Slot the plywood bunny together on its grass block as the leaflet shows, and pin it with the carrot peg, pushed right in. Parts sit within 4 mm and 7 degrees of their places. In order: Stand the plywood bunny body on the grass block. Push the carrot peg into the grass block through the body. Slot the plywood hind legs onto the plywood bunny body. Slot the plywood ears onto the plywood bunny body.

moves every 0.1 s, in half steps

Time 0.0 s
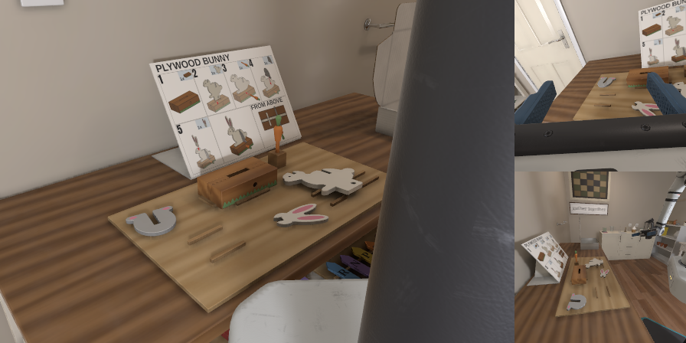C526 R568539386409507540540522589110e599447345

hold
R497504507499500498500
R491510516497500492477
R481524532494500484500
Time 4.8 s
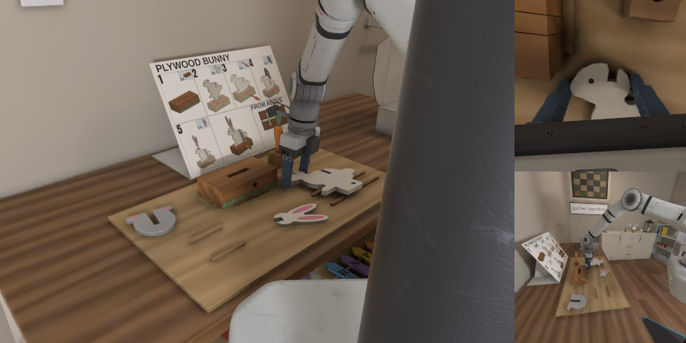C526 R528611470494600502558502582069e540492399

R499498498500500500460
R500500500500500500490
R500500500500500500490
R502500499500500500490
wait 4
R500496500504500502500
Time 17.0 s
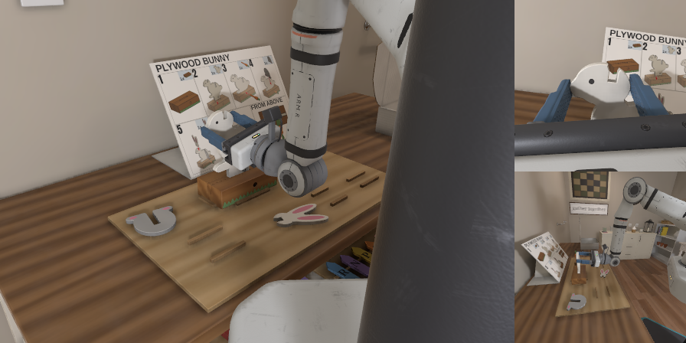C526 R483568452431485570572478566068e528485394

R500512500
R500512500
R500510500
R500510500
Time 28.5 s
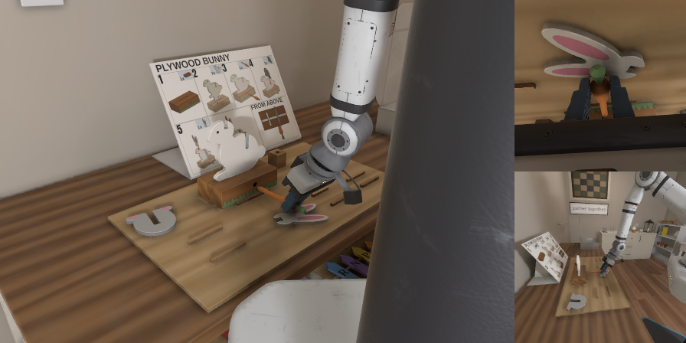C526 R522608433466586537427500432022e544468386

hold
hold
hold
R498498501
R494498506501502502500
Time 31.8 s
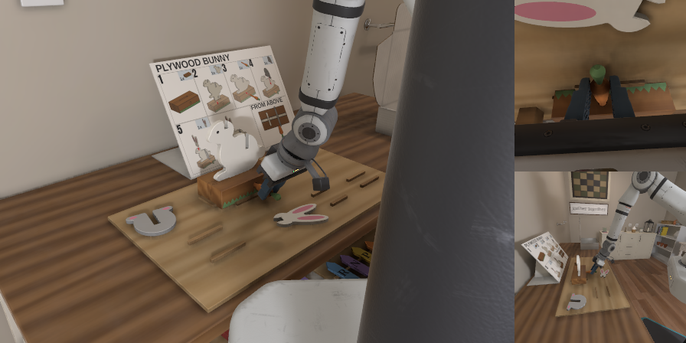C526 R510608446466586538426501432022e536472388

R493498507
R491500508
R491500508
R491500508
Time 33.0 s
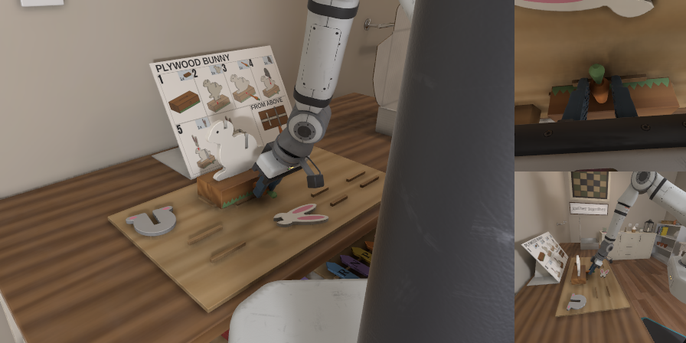C526 R508607449466586538426501432030e535472388

R500500500
hold
R505490497
R506476491
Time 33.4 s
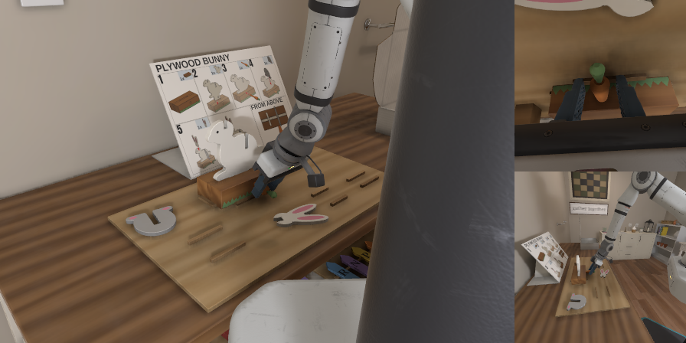C526 R508606448466586538426501432037e535472388

R497456478501500502500
R480444463502502503540
R449452452506502506540
R419474451507502507540
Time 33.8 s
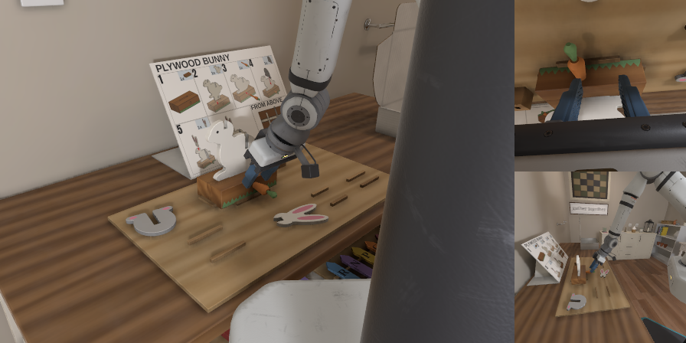C526 R501597440464584541426501433047e533463381

R403492452508500509540
R397498454508500509540
R398498453510502508539
R396500452510502508500
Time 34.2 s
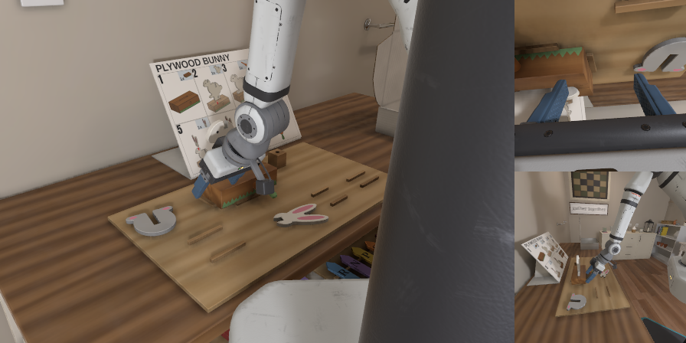C526 R479596431460579547425501434083e519463375

R395502455508502509500
R396506456508500509500
R405516463508500509500
R416528472507500507500
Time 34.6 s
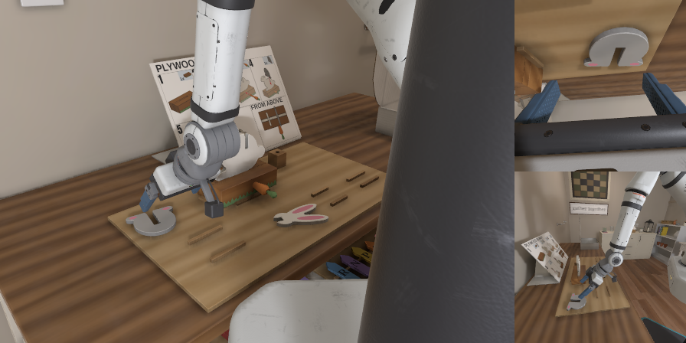C526 R458598423456573552425501434100e504466370

R443532487503500505500
R473530499
R492518503501500502500
hold
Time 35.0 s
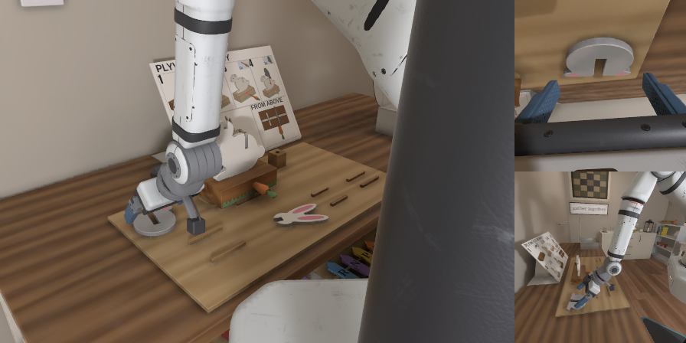C526 R452604423455572553424500435100e497473370

hold
hold
R501500502
hold
R500504500
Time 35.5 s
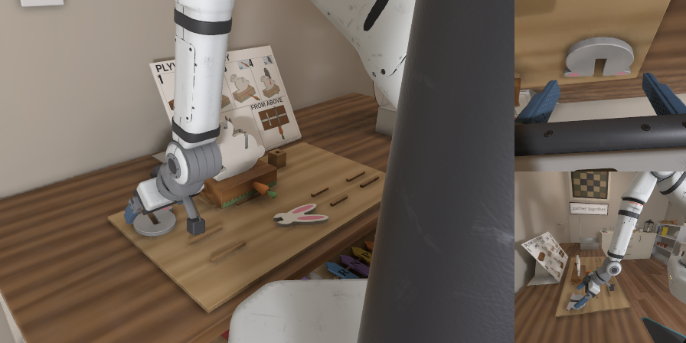C526 R452604423454572553424500435100e497473370

R497510502
R493518504
R493526507499500498500
R494528506
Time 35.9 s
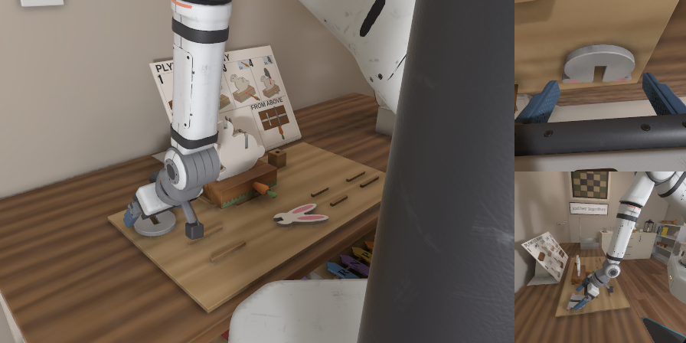C526 R451607424455572553424500435100e496476372

R496520505
R498512501
R498504501
hold
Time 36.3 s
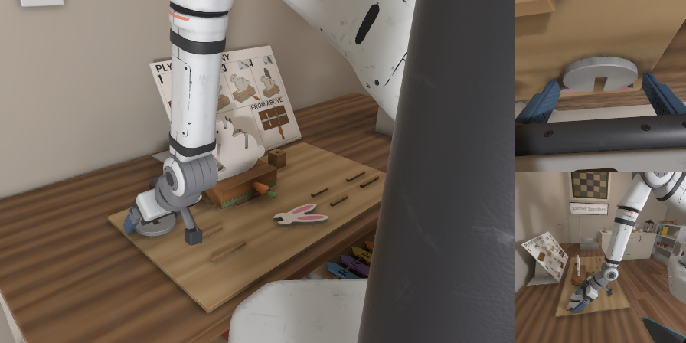C526 R451610425455572553424501435100e495479373

hold
R500500500500500500460
R500500500500500500460
R500500500500500500460
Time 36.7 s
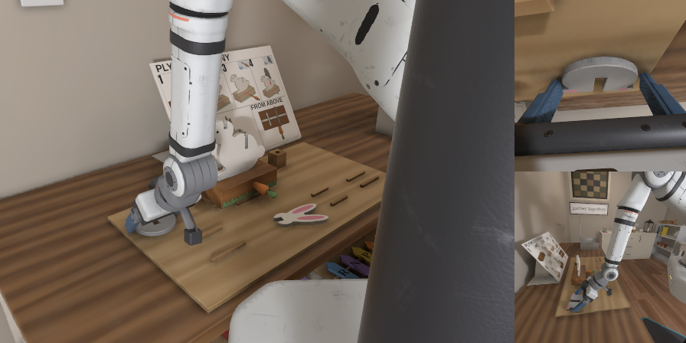C526 R451610425455572553424500434089e495479373

R500500500500500500460
R500500500500500500460
R500500500500500500490
R500500500500500500490
R500500500500500500490
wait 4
R500492500
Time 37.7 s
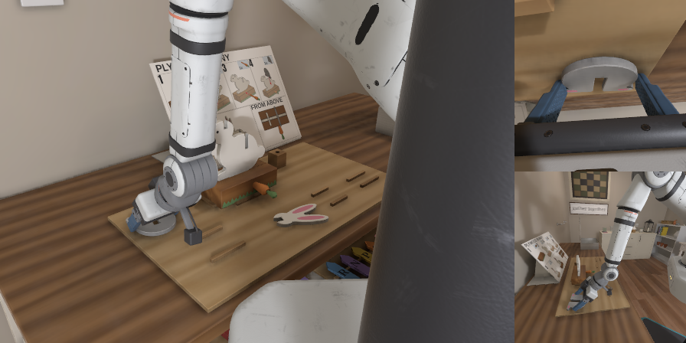C526 R451610425455572552424500434083e495479373

R500480500
R501462502
R502446506498504501500
R502432518496510501500
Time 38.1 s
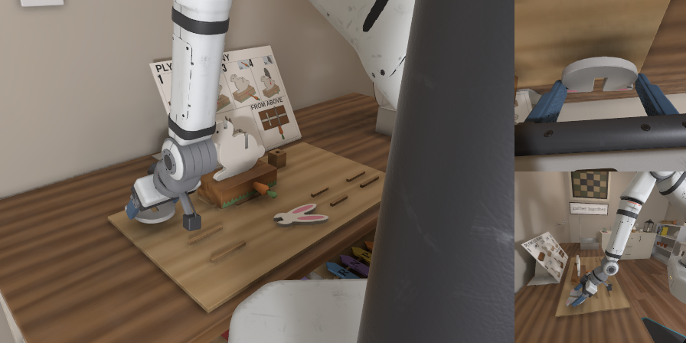C526 R451602426456572553423500436083e497474370

R503422529492514503500
R505418540488520503500
R510420547484524506500
R509426549483526507500
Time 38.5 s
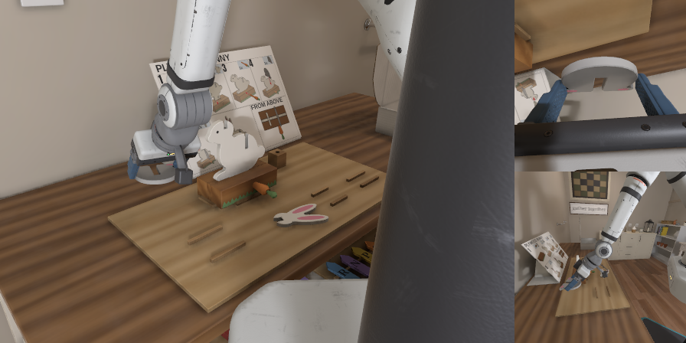C526 R453585434461576552415492448083e504462366

R511434548480526506500
R513442544480526506500
R515446543480526506500
R516448542478526507500
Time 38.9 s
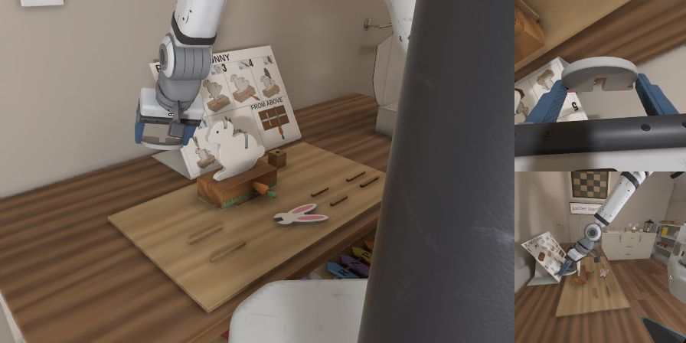C526 R455573443466581547407481467083e510457364

R518450541475526510500
R521454539475526510500
R522456536473526511500
R523462535472524509500
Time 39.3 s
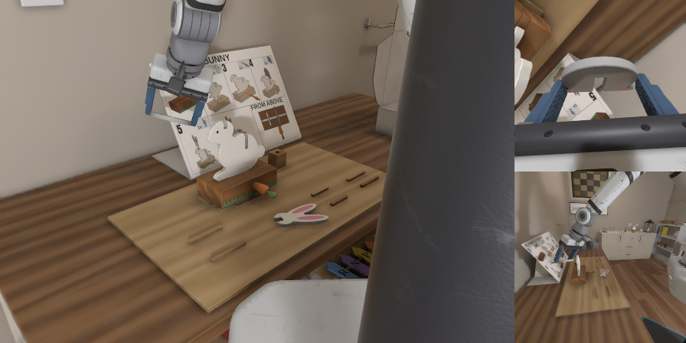C526 R460564451468587538405470490083e515455366

R525466534472524509500
R526470531472524509500
R527472525471522510500
R528478524471520510500
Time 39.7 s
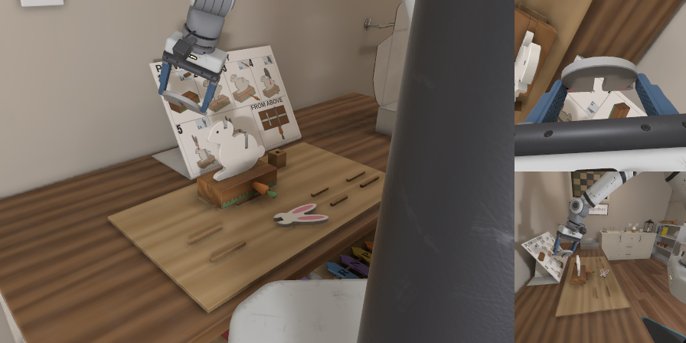C526 R466557457467591525408463513083e520457370

R530482523469520511500
R531486520468518510500
R533488517468518510500
R534492515468518510500
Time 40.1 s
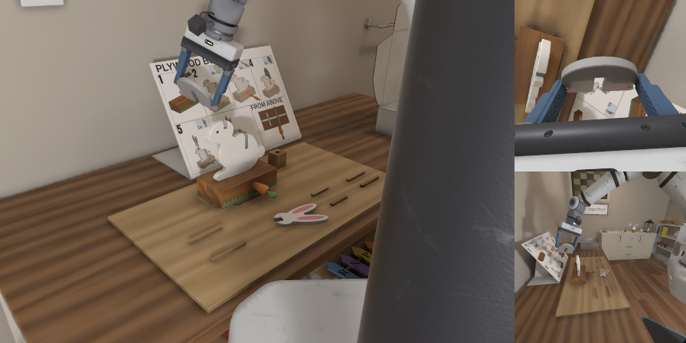C526 R473555461462592508414462534083e524461376

R536494514468516510500
R538498513466514511500
R537500512466514511500
R538504510466514511500
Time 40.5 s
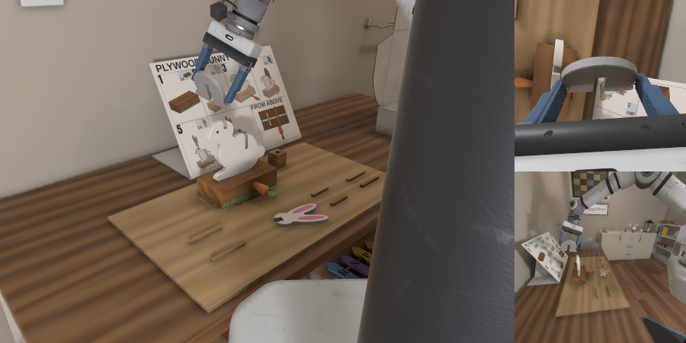C526 R481554464455589491422466552083e529468384

R541508507465512509500
R542510505463510510500
R544514504465510512500
R545520503465508512500
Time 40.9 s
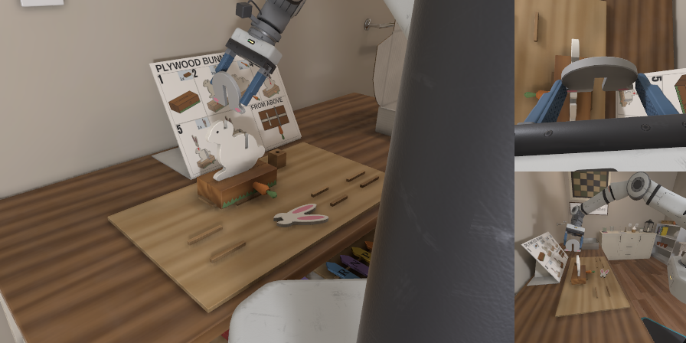C526 R490557465447580473429475565083e535479392

R547526502466506511500
R542538501470506508500
R532546498476504507500
R518540498486502504500
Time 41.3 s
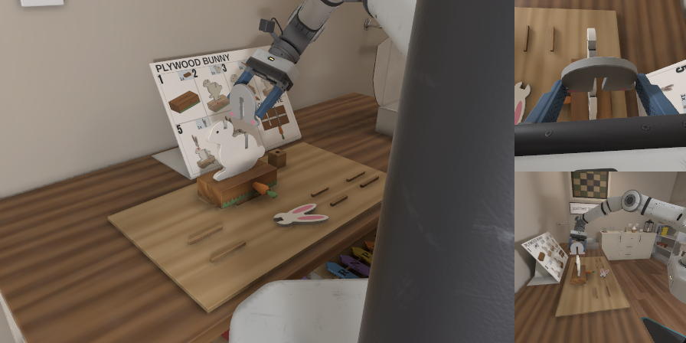C526 R497565464441570460432484572083e541493400

R506530498
R502514499
hold
hold
R500500500
